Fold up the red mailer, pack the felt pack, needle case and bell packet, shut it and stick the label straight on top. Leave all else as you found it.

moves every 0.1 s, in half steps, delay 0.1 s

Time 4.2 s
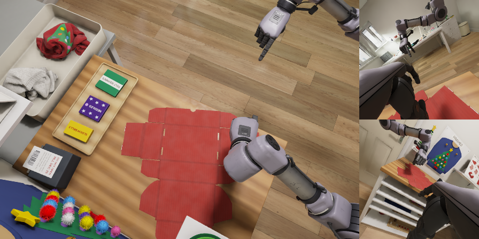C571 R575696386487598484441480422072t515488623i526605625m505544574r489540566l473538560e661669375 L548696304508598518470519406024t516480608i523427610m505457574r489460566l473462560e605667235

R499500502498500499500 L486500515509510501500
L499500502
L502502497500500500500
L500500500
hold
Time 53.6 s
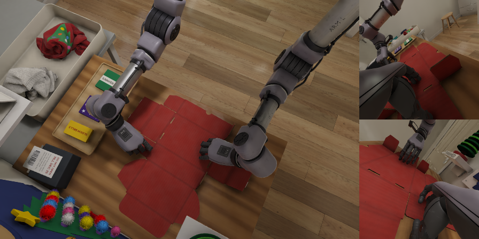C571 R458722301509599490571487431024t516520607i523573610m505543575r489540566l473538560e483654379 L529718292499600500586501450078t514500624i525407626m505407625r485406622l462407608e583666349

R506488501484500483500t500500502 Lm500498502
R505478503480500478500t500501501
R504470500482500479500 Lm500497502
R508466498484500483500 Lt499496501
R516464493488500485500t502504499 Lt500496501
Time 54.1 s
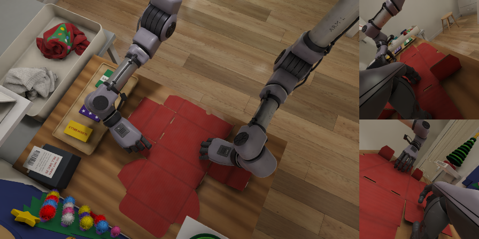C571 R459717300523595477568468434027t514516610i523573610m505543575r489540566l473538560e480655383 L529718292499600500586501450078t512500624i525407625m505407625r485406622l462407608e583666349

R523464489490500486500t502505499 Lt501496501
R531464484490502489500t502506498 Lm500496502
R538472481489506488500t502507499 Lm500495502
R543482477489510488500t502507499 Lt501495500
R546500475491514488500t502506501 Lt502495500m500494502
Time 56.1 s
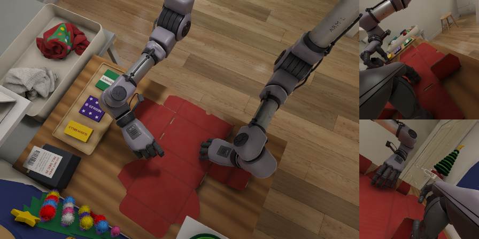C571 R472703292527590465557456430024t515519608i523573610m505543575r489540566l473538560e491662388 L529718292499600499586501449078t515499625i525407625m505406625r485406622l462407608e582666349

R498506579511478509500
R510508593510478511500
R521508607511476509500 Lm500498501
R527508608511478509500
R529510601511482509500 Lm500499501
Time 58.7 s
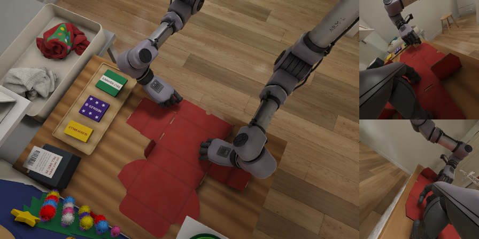C571 R483720344512599492582485444024t515519608i523573610m505543575r489540566l473538560e504670423 L528718292498600500586501449079t515500624i525407625m505406625r485406622l462407608e582666349

R504520500 Lt502496501
R508508498
R514508497t500500501 Lm500501501
R515506495t500500502
R513502498495500492500 Lm500501502
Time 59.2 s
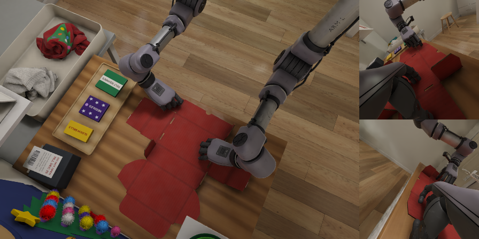C571 R484723343511599493582487445024t516519607i523573610m505543575r489540566l473538560e506671421 L528718292499600499586501449079t515501624i525407625m505406625r485406622l462407608e582666349

R509494501489500484500
R505484503486500477500t499502502 Lt502495501
R505476503484500476500
R507468500487500480500t500504500
R513466498489500484500t500505499
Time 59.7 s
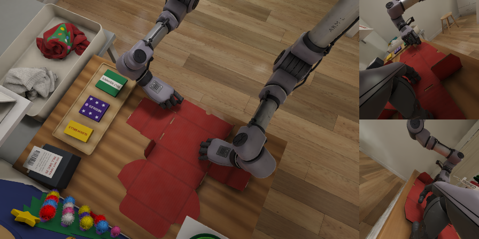C571 R486718343525595483579470447028t515516610i523573610m505543575r489540566l473538560e501670425 L528718292499600500586501449079t515501625i525407625m505406625r485406622l462407608e582666349

R519464493491500485500t501506498
R526464488492500486500t501508498
R535468482492500486500t502509498 Lt502494500
R541474479491500485500t501509499 Lt502493500
R548490476491500485500t501509500
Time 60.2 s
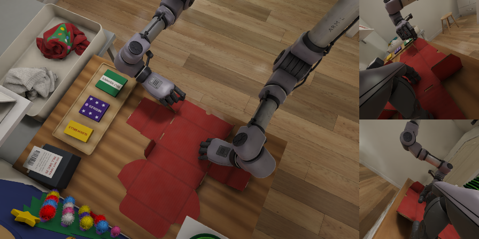C571 R490708340535591476575458450026t515518607i523573610m505543575r489540566l473538560e498669427 L528718292498600500586501449080t515502624i525407625m505408625r485406622l462407608e582666349

R551510475494500487500 Lt502492501
R552522476495500490500t500499502 Lt502492501
R554520474495500490500t500496502
R550520472495500492500t500496502
R549532474t500495501
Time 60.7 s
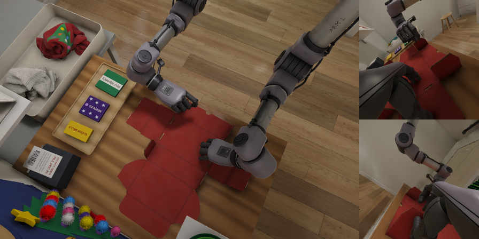C571 R503710332544585471571448452019t516524608i523573610m505544575r489540566l473538560e506671422 L529718292498600500586501449079t515500624i525407625m505405625r485406622l462407608e582666349

R538536481t499496501
R522532490t499497501 Lm500503502
R508522498t499498500
R503512502
R496490507501500503500
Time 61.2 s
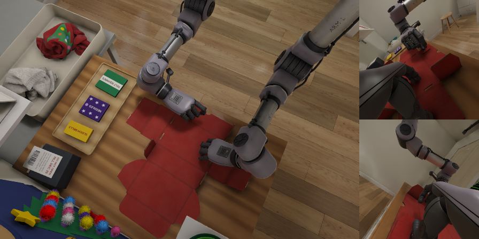C571 R509716328544585470570447453023t516520609i523573610m505543575r489540566l473538560e513671416 L529718292498600500586501449079t515500624i525407625m505405625r485406622l462407608e582666349

R484460514502500504500 Lm500504501
R466438524505500508500t500498500
R448432534509500512500t500499500
R434450534512500515500t500500499
R423480525511500516500t500501500
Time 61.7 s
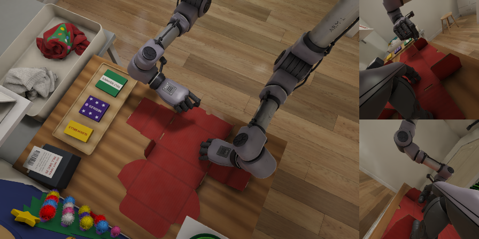C571 R501704333537589474574455450025t515518609i523573610m505544575r489540566l473538560e510671420 L529718292499600500586501449079t515500624i525407625m505405625r485406622l462407608e582666349

R415504511511500516500 Lm500505502
R408512500513500517500
R407514494511500516500
R409518495511500516500
R413526500509500515500 Lt503493502
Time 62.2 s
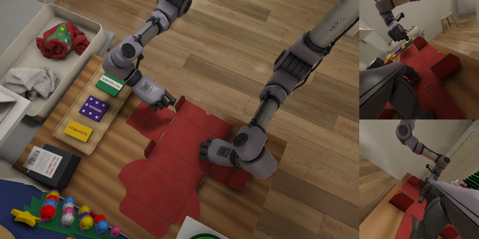C571 R477706335524596484579471446024t515519609i523573610m505543575r489540566l473538560e493669419 L529718292498600500586501449079t515500624i525407625m505406625r485406622l462407608e582666349

R418532503508500514500 Lm500505502
R417542505508500514500
R420548504509500512500
R439542504505500510500 Lt501496500i500502500m500502500
R469522504 Lt500492501i500505501m500503500
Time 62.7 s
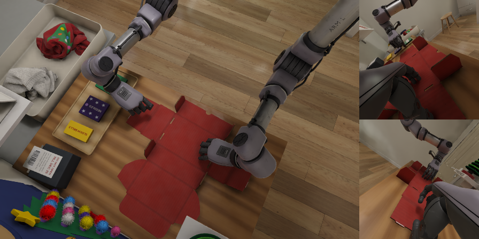C571 R455716336513599492582484445024t515519609i523573610m505543575r489540566l473538560e480664412 L528718292499600499586501449078t515500625i525407625m505406626r485406622l462407608e582666349

R495506504 Lt500486501i499508501m500504500
hold
Lt501487501i500505501
Lt501487500
R501504503 Lt501486500i500506500m500505500
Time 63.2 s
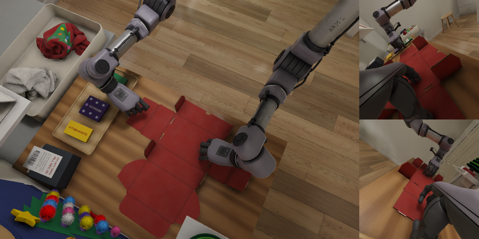C571 R453717336511599492582486445024t515519609i523573610m505544575r489540566l473538560e478663410 L529718292499600500586500449077t515499625i524409626m505406625r485406622l462407608e582666349

R502518501 Lt501484500i500507500m500506500
R502532501
R504534500 Lt501488501i500505501m500504501
R504524500 Lt501492501i500503501m500502501
R508512498 Lt500496500i500502500
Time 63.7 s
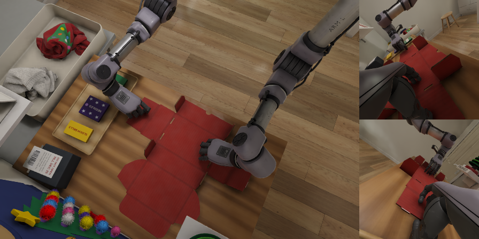C571 R453722336512599492582486445024t515519608i523573610m505544575r489540566l473538560e479663408 L529718292500600500586500450073t515497625i524409626m505407625r485406622l462407608e582666349

R514508497 Lt500498500i500501500m500501500
R518508494 Lt500500499i500499500
R517506496499500497500 Lm500499501
R513500498494500487500t500502501 Li500498500
R508490503488500478500 Lt500501501
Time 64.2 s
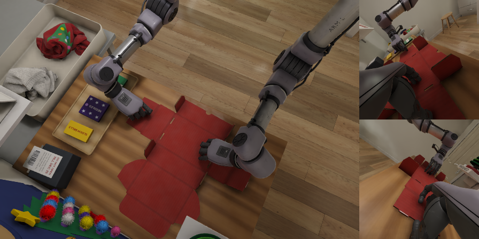C571 R456722334512599492582486445025t515518608i523573610m505544575r489540566l473538560e481664407 L528718292499600500586501449073t515497624i524410626m505408625r485406622l462407608e582666349

R502482504484500476500
R503472502486500477500 Li500498500
R510466499488500481500t501504500 Lt500502500
R518460494491500485500t501505500
R525460490492500486500
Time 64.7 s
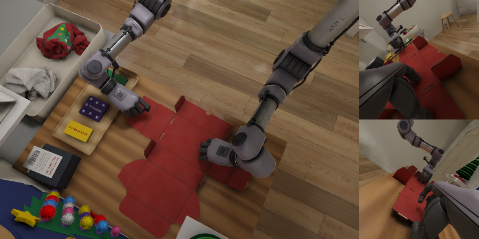C571 R457715334529594480578465448028t515516609i523573610m505544575r489540566l473538560e475662411 L528718292500600500586500449073t515497625i524410626m505409625r485406622l462407608e582666349

R531464484492500486500t501508499
R537472483491500485500
R542482481491500485500t501509499
R545494481493500489500t500509500
R545504481495500492500t500508500
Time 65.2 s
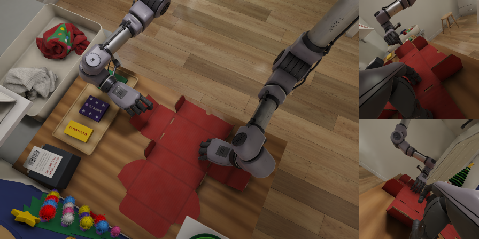C571 R462706330538589474574454450023t516521607i523573610m505544575r489540566l473538560e475662413 L528718292499600500586501449073t515498625i524411626m505409625r485406622l462407608e582666349

R541496483497500493500t499502501
R538480484497500493500t499496502
R537464485t499494503
R540456480t500495502
R541460479t500495501
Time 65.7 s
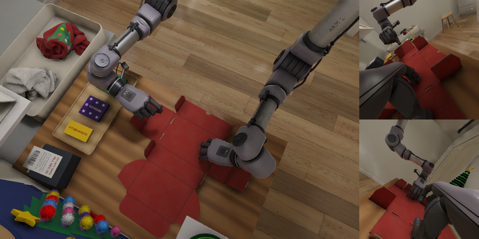C571 R472700324541587472572450452020t515524608i523573610m505544575r489540566l473538560e480664411 L528718292500600500586500449073t515496625i524410626m505408625r485406622l462407608e582666349

R535466482
R503468502504500505500
R466470524509500512500
R446474535512500519500
R447480533513500520500
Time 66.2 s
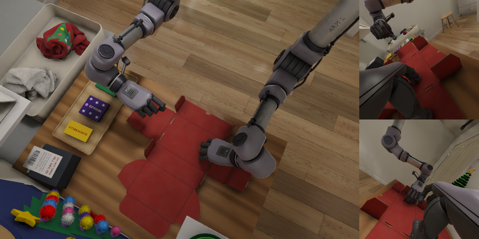C571 R472691324536590475575456450024t515520609i523573610m505544575r489540566l473538560e482665411 L529718292499600500586500449073t515496625i524409626m505408625r485406622l462407608e582666349

R467488522510500514500
R489496510
hold
hold
R479524527502498504500
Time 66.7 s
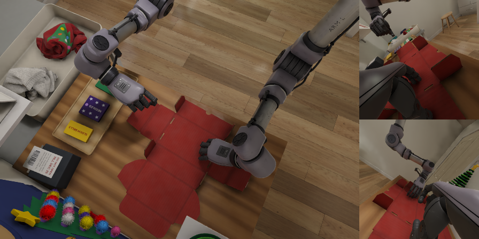C571 R466689328529594481578465447024t515520609i523573610m505544575r489540566l473538560e477663413 L528718292499600500586500450073t515496625i524409626m505408625r485406622l462407608e582666349

R457546551505498508500
R454560556506498509500
R467560541505498508500
R485560521503498507500
R493562512504500505500
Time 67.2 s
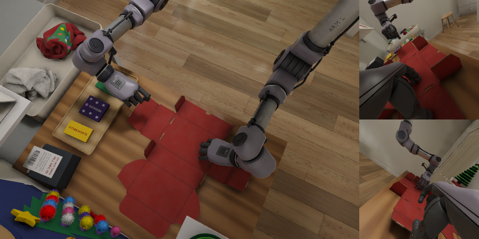C571 R458701338524596484580472448024t515520609i523573610m505544575r489540566l473538560e474662419 L528718292499600500586500450073t515496625i524409626m505408625r485406622l462407608e582666349

R501556503504500505500
R502550501
R504536500
R510526499500500500500
R511512497498500499500
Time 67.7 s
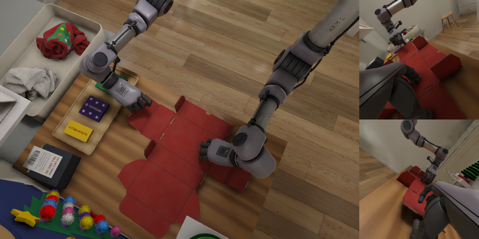C571 R458713338521597486581475447024t515520609i523573610m505544575r489540566l473538560e477663415 L528718292499600500586500449073t515496625i524409626m505408625r485406622l462407608e582666349

R512504496
R512500496499500497500
R515496495498500496500
R516486493493500489500
R520478491490500482500
